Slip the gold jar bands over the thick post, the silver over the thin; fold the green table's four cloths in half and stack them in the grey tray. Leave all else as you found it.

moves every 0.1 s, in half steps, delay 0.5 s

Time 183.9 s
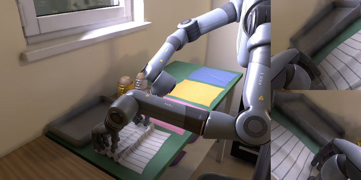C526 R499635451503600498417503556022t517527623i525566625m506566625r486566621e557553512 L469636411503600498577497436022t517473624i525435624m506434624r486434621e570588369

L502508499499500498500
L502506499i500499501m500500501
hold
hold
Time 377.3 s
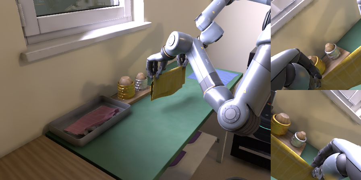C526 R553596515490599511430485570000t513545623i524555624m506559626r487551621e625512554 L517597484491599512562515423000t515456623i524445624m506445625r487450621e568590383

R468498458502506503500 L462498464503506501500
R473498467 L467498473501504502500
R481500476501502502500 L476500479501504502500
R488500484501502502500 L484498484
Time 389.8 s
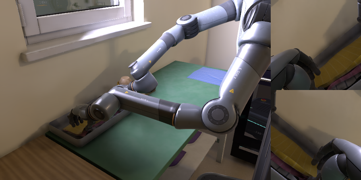C526 R469629476472594519422466552026t517525623i525568624m506568624r486568621e556548512 L440630438473594522572535440027t517475623i525432625m506431625r486432621e552586381

R503480498e494480506 L505480497
R506474494e491468501 L507474496
R509468495e490462499 L508466493
R509462495e492464507 L507462491
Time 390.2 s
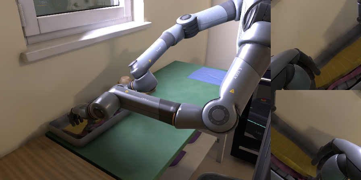C526 R469628476472594519422466552026t517525623i525568624m506568624r486568621e555548513 L441628438473594522572534440027t517475623i525432625m506431625r486432621e553587381

R509462495e493470509 L508462493
R509466495 L509466495
R507472496 L507472496
R504480495 L505480497
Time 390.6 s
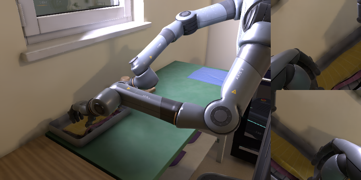C526 R470623476472594519422466552026t517525623i525568624m506568624r486568621e554543514 L442624437473594522572535440027t517475623i525432625m506431625r486432621e554587379

R502488496 L503488498
hold
hold
hold
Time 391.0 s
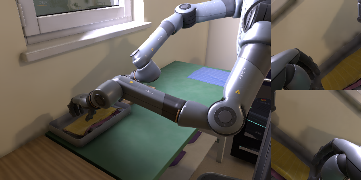C526 R472615474472594519422466552026t517525623i525568624m506568624r486568621e553536515 L443616436473594522572535440027t517475623i525432625m506431625r486432621e555585376

R501500502
hold
L501498502
hold
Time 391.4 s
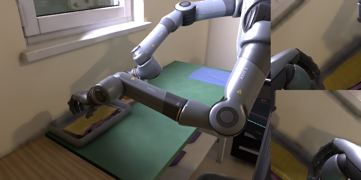C526 R473612473472594519422466552026t517525623i525568624m506568624r486568621e552534516 L444613435473594522572535440027t517475623i525432625m506431625r486432621e555585375

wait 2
R508490498t500495500i500505500m500506500r499506500 L508490498499500498500t500506500i501494500m500494500r499493500
R517478494499500498500t500489500i501511500m500511500r499512500 L517480494498500497500t500512500i501489500m500489500r499488500
R528468492497500495500t500484500i501516500m500516500r499516500 L527468491497500495500t500516500i502484500m500484500r499484500
R536462490497502495500t500485500i501514500m500514500r499514500 L536460490494502494500t500514500i501487500m500487500r499487500
R547460488496502493500 L546458487494502494500
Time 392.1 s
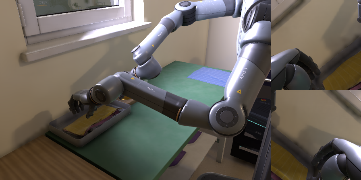C526 R473612474472594519422466552026t517525623i525568624m506568624r486568621e552534516 L444613435473594522572535440027t517475623i525432625m506431625r486432621e555585375

R555458486496500493500 L555460486494500494500
R562462486496500493500 L562464486496500493500
R564466487495500491500 L563466485495500491500
R558474488495500491500 L557472487494500494500
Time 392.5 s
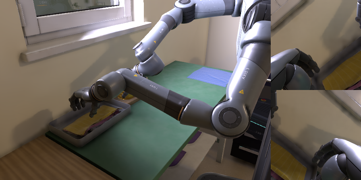C526 R476608473473595518421468553046t517516624i526578625m506578625r485579621e552531519 L448609434476595521573532439047t517485623i526421625m506421625r485421621e556584373

R548478490e501494513 L548478490495500496500
R535484493500500496500e502496511 L535484493497500495500e517496490
R526490496500500496500 L525490495
R512496497 L512496497
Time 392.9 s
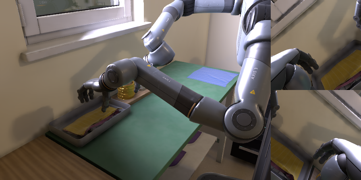C526 R488599469477596515420473554064t517506624i527587625m506587624r484587621e553524524 L459600432480596517574526438063t517494623i527414625m506413625r484413621e562582366

R502498499499502498500 L502498499499500498500
R500500500 L500500500
hold
B500500499
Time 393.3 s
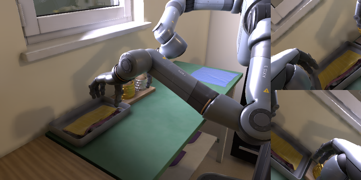C526 R499594467481597512419478554064t517506624i527587625m506587624r484587621e553521527 L470595429483598514575522437064t517494623i527413625m506413625r484413621e568581362

B499500495
B498500487
B497500477
L500500504 B496500467
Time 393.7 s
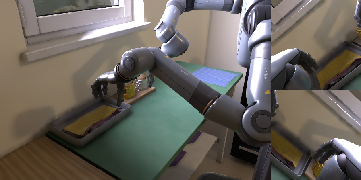C526 R501594467483598512419479555064t517506624i527587625m506587624r484587621e553521527 L472594429485598513575520437064t517494623i527413625m506413625r484413621e568581361

R502500503 B495500459
R502500503 B494500451
L501498502 B493500445
B492501438
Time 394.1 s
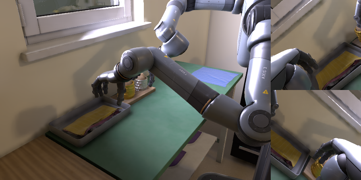C526 R502594469483598512421479557064t517506624i527587625m506587624r484587621e555521528 L472594432485598514573520435064t517494623i527413625m506413625r484413621e567581362

L501498502500502500500 B491501432
R501500502 B490501428
B490501424
B490501420
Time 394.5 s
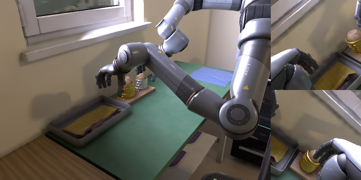C526 R507594485485598515429479567064t517506624i527587625m506587624r484587621e566521535 L472594452487598516564520426064t517494623i527413625m506413625r484413621e559581369

B489501419
B489501419
R502498499 L502500499 B489501419
B490501420
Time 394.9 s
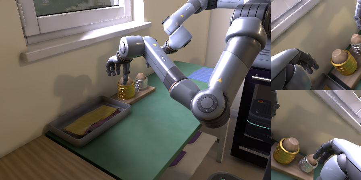C526 R520594507488598517444479580064t517506624i527587625m506587624r484587621e587521544 L479594482491598518547520414064t517494623i527413625m506413625r484413621e546581382

B490501423
B490501427
B491501432
B492501438
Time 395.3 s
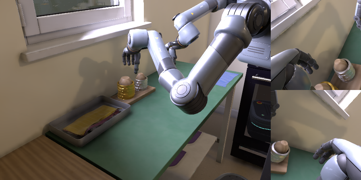C526 R540594529493598520465479592064t517506624i527587625m506587624r484587621e614521548 L494594515495598520525520405064t517494623i527413625m506413625r484413621e535581401

B493501445
L499500498 B494501452
B495501460
R497500499 B495501468
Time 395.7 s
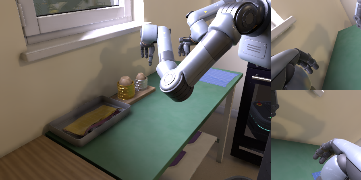C526 R564594545497598521487479597064t517506624i527587625m506587624r484587621e641521546 L516594541500598520502520402064t517494623i527413625m506413625r484413621e529581422

L497500499 B496500477
B498500486
R497500499 L496500498500498500500
R497500499
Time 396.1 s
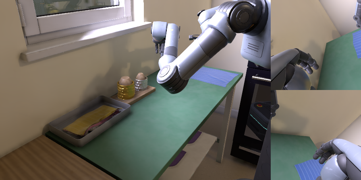C526 R582594552501598521504479598064t517506624i527587625m506587624r484587621e660521541 L534594557503598520486520403064t517494623i527413625m506413625r484413621e528581438

L500500500
hold
hold
hold
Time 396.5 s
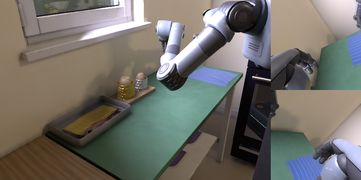C526 R589593554502598521510479597064t517506624i527587625m506587624r484587621e667521537 L542594561504598520480520404064t517494623i527413625m506413625r484413621e529581444

hold
R509504504498504501500 L510504508500502500500
R519510508498506501500 L522510517498506501500
R532518514498510501500 L535516528497510502500
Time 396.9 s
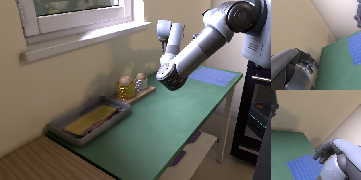C526 R589593554502598521510479597064t517506624i527587625m506587624r484587621e667521537 L541594561504598520481520404064t517494623i527413625m506413625r484413621e529581444

R541522518497514502500 L547520535497512502500
R547526521494516501500 L556524543497516502500
R555530525492518502500 L565526550495518503500
R559532525492520502500 L570528554495518503500
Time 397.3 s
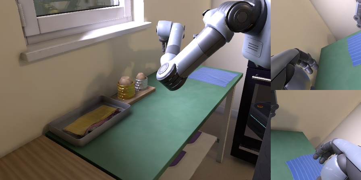C526 R590594554502598520511480597064t517506624i527587625m506587624r484587621e668521537 L543595562505598519480520404064t517494623i527413625m506413625r484413621e529581445

R559534525494520501500 L571530553495518503500
R559534525495520503500 L571530553495520503500
R560532527495520503500 L569530552497520502500
R559532525494520501500 L569530552497518502500
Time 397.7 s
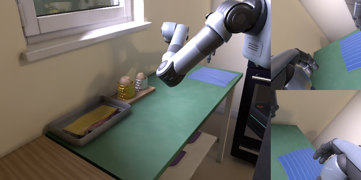C526 R599599558503599517522483596064t517506624i527587625m506587624r484587621e673523539 L554600570505599516469516406064t517494623i527413625m506413625r484413621e529581454

R559532525492520502500e544524499 L571530553495518503500
R559534525492520502500e541520499 L571530553495518503500
R560534527495520503500e536516497 L571530553497518502500
R557534524495520503500e533516497 L571530553497520502500
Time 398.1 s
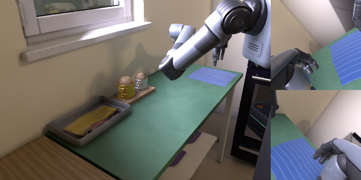C526 R613607564503599511537489592064t517506624i527587625m506587624r484587621e682526540 L569607582504599510455511411064t517494623i527413625m506413625r484413621e533581471

R553536522494518501500e532522495 L569532552495518503500
R541544518494514501500e520526495 L559540544497516502500
R527550514495508503500 L546548533497512502500
R514550508 L526554520
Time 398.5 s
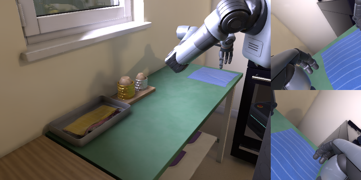C526 R626614570502600506551494586064t517506624i527587625m506587624r484587621e691530540 L584614594503600505443506418064t517494623i527413625m506413625r484413621e541580486

R504546502498500501500 L511554510498502501500
R500534500 L504544502
R501522502 L501530502
R500512500 L501516502
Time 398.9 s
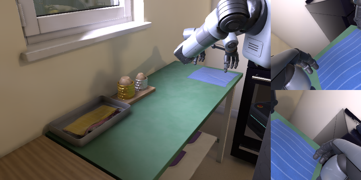C526 R636624574501600501561499579064t517506624i527587625m506587624r484587621e698535539 L598623604501600501433501426064t517494623i527413625m506413625r484413621e554575501

hold
hold
R500498500
hold
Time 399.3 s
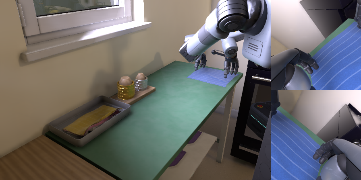C526 R637633575500600499562501579064t517506624i527587625m506587624r484587621e697540538 L600633606500600499431499427064t517494623i527413625m506413625r484413621e561574506

hold
Li499514500m500513500
Li499512501m500512501
Li499512500m500512500
Li499511499m500512499
Li499509499
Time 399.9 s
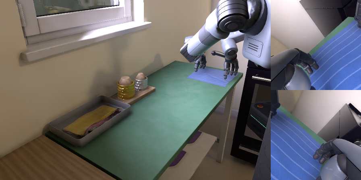C526 R637634575500600499562501579064t517506624i527587625m506587624r484587621e697541538 L600634607500600500432500427064t517494623i527413625m506413625r484413621e562574506

hold
hold
hold
hold
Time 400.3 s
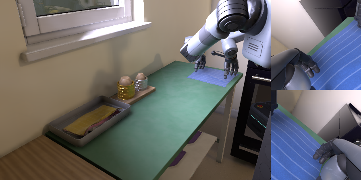C526 R637634575500600499562501579064t517506624i527587625m506587624r484587621e697541538 L600634607500600500432500427052t517494623i526425625m506425626r484413621e562574506

hold
hold
L499500498
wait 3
Ri499486500m500488500
Ri499488501m500489501
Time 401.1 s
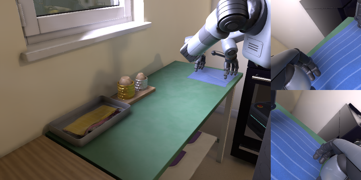C526 R637634575500600499562501579064t517506624i527587625m506587624r484587621e697541538 L600634607500600500432500427042t517494623i525434624m506434624r484413621e562574506

Ri499488501m500489501
Ri499489500m500489500
Rm500489499
hold
Ri500497499
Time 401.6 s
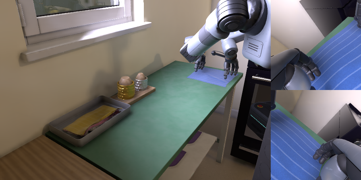C526 R637634575500600499562501579062t517506623i527584625m506585625r484587621e697541538 L600634606500600500432500427042t517494623i525434624m506434624r484413621e561574506

hold
hold
hold
hold
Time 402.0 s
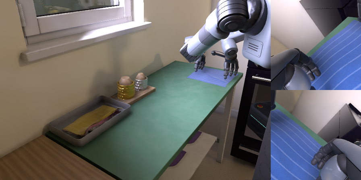C526 R637634575500600499562501579046t517506624i525568625m506569625r484587621e697541538 L600634606500600500432500427042t517494623i525434624m506434624r484413621e561574506

R499500498
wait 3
R503502505 L504502502
R505506509 L506506506
R509510511 L509508507
R507510512 L509510507
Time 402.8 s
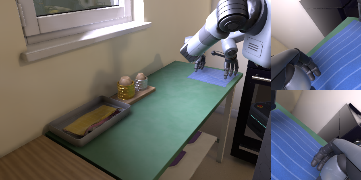C526 R637634575500600499562501579042t517506624i525565624m506565624r484587621e697541538 L600634606500600500432500427042t517494623i525434624m506434624r484413621e561574506

R507508512 L507508508
R505506509 L506508506
R506504506 L505506504502498499500
R505504504 L504502502
R502502503 L501502502
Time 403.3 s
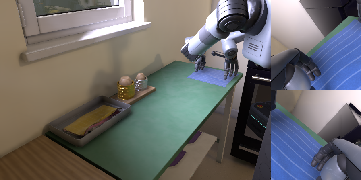C526 R638635576500600499561501579042t517506624i525565624m506565624r484587621e697541538 L601636607500600500432500427042t517494623i525434624m506434624r484413621e563574507

hold
hold
hold
R500502500
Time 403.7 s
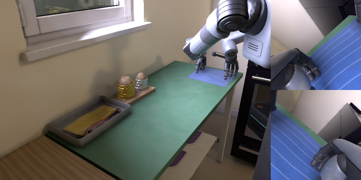C526 R639636579500600499562501579042t517506624i525565624m506565624r484587621e697542538 L603637609500600500432500427042t517494623i525434624m506434624r484413621e566573508

R500504500 L499504498
R502506499 L500506500
R500506500 L502506499
R500506500 L502506499
R499506498 L500508500
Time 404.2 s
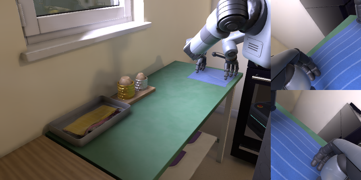C526 R640637579500600499562501579042t517506624i525565624m506565624r484587621e697542538 L603638609500600500432500426042t517494623i525434624m506434624r484413621e566573508

R499506498498500501500 L498506501
L500508500
R500506500
hold
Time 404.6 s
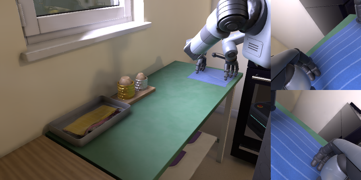C526 R640638579500600500562500579042t517506624i525565624m506565624r484587621e697543538 L603639609500600500432500426042t517494623i525434624m506434624r484413621e566573508

hold
L498510501
R500508500
L497508499
hold
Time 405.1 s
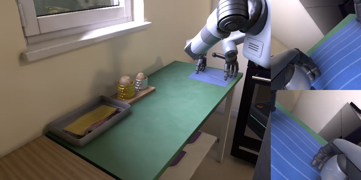C526 R640638579500600499562501579042t517506624i525565624m506565624r484587621e697543538 L603639609500600500432501427043t517494623i525435624m506435624r484413621e567573508

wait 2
R499506498500500500500 L498508501498500501500
hold
R500506500500500500500 L498508501498500501500
R500506500502500499500
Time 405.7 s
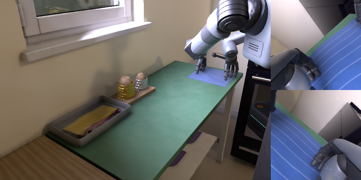C526 R640638579500600500562500579042t517506624i525565624m506565624r484587621e697543538 L603639609500600500432500427043t517494623i525435624m506435624r484413621e567573508

L497510499498500501500
R500508500
L497508499
hold
hold
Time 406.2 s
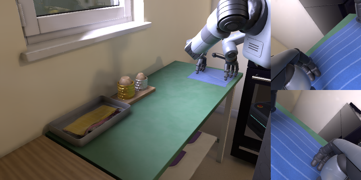C526 R640638579500600500562500579042t517506624i525565624m506565624r484587621e697543538 L603639609500600500432500427042t517494623i525435624m506435624r484413621e567572509

Lt502482501
Lt503476502
Lt503476501
L501510502t504472498
Lt504467494
L507512503t505467493
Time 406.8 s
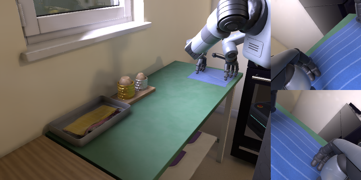C526 R640638579500600501562499579042t517506623i525565624m506565624r484587621e696543538 L603639609500600500432500427042t517494623i525435624m506435624r484413621e568572509

Lt505468491
Lt504475490
R500506500 Lt499502501i500498501
Lt498510503
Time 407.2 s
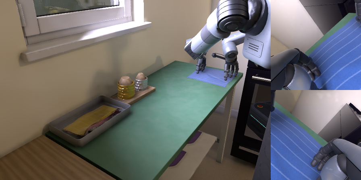C526 R640638579500600501562499579042t517507623i525565624m506566624r484587621e696543538 L602639609499600499432498427030t519482626i525434624m506435624r484413621e567572509

Lt498513503
hold
Lt499506501
hold
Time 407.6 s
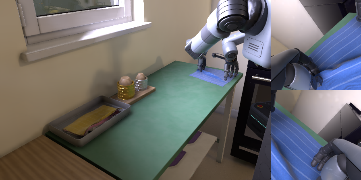C526 R640638579500600501562499579042t517506623i525565624m506565624r484587621e696543538 L603639609499600499432499427000t523452621i525435624m506436624r484413621e568572509

Rt502515500
Rt503524501
hold
Rt504524499
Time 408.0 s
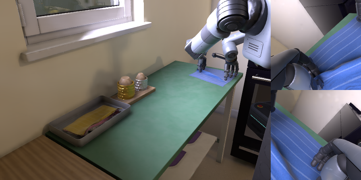C526 R640638579500600501562499579042t517506623i525565624m506565624r484587621e697543538 L603639609499600500432499427007t522460623i525437624m506436624r484413621e568572509

Rt505529496
Rt506532493
Rt506532492
Rt503515496 L500510500498500501500
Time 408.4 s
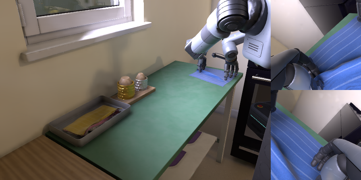C526 R639638578500600500561500579036t517513625i525565624m506566624r484587621e696543538 L603639609499600500432499427009t521461623i525437624m506436624r484413621e568572509

Rt499495502
Rt498488504
hold
Rt499493502i500502501
